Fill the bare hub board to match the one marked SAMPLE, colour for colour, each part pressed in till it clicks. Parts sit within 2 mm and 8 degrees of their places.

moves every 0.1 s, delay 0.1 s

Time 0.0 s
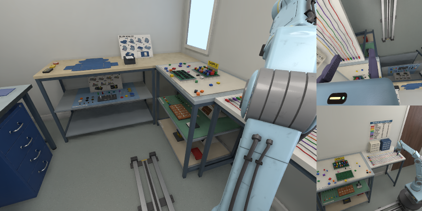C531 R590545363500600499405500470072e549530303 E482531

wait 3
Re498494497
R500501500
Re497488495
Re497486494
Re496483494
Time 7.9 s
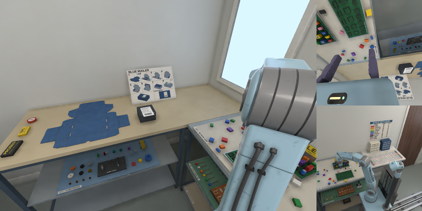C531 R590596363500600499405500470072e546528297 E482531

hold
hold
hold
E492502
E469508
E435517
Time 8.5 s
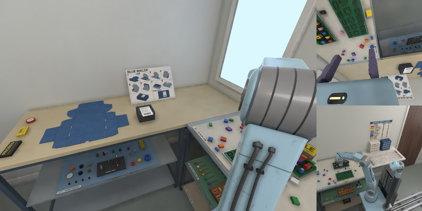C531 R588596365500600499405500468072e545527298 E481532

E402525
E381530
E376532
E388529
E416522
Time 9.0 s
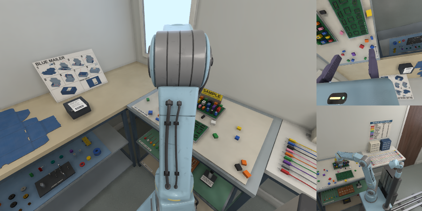C539 R505593392501600500435500424072e502525313 E450540

hold
hold
hold
hold
hold
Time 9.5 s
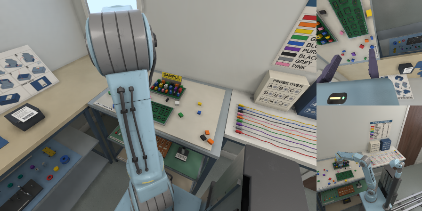C543 R468591390501600500454500411072e483523312 E437543

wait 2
R497503508502495499467
R494508518504488498500
R489520533506477496500
R485530545508469494500
R482538552509464492500
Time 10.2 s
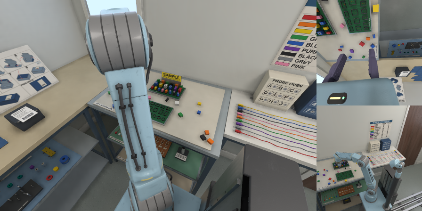C543 R466595398503600505472506404050e481525318 E437543

R482541555509462490500
R482542556509462488500
R481544557508462486500
R481545556507463485500
R481545555507464484500
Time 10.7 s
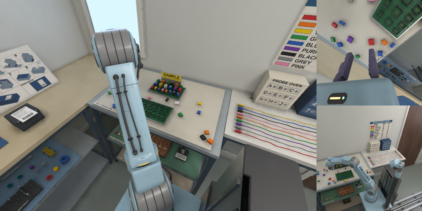C543 R456617427513596525542517411039e471539342 E437543

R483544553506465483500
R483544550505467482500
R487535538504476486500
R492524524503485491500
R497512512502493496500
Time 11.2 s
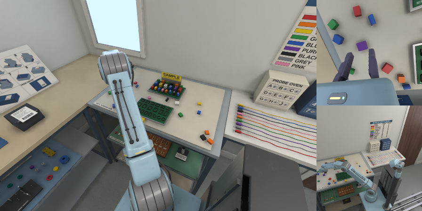C543 R447640453521588542588502452039e462562361 E437543

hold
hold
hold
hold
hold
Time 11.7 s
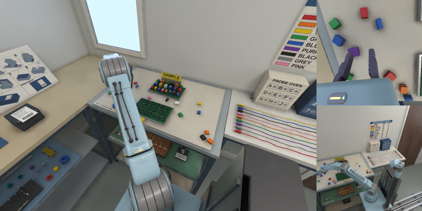C543 R446643456521587545591500457039e461565364 E437543

hold
R494494503500499500500
R488490506500498500500
R485498507500498500500
R486508506
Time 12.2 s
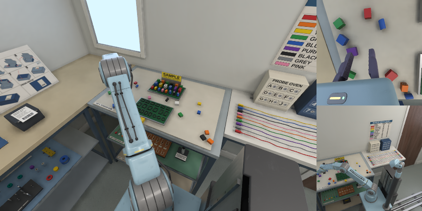C543 R444641458521587545591500459039e460566364 E437543

R492509504500499500500
R498503501
hold
hold
hold
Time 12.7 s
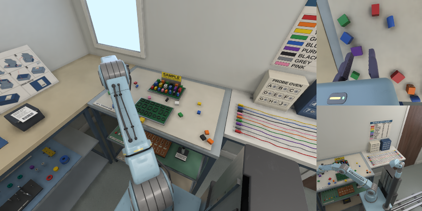C543 R440643459520587546592500460039e458569366 E437543

R494494503
R489490506
R486498507500501500500
R488508506
R492508504
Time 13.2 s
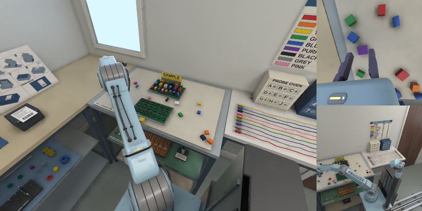C543 R436642462520587545591500459039e456572367 E437543

hold
hold
hold
hold
R499511500
R499520501
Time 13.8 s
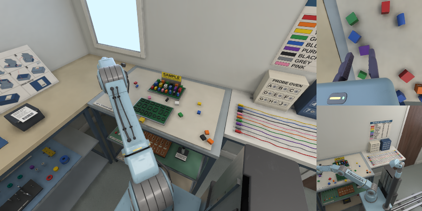C543 R434643462520587546591500459039e455575368 E437543

R499522501
R500515500
R500512500
R500511500500500500461
R500506500
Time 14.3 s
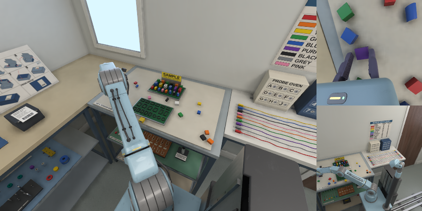C543 R434652463520587545591500459039e454579369 E437543

R499501500
R499499501
hold
hold
hold
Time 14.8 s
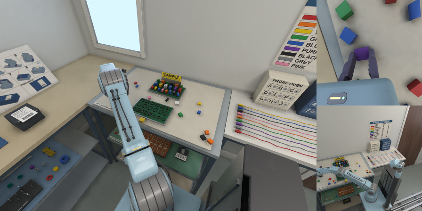C543 R434653463520587545591500459030e453580369 E437543

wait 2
R500488500
R501477499500501500500
R506478492499508501500
R514488483497517502500
R527495468496531502500
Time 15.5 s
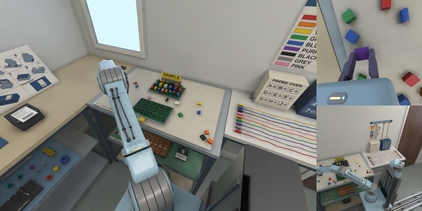C543 R435646461522587544589500455030e454576368 E437543

R539498455496544502500
R543502449498551499500
R542505450500550497500
R532509461500538496500
R522511474500525496500
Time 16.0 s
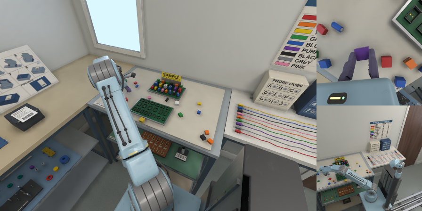C543 R454646439544588516534500406030e452566360 E437543

R510515488500513497500
R502517496
R500515500
R500510500
hold
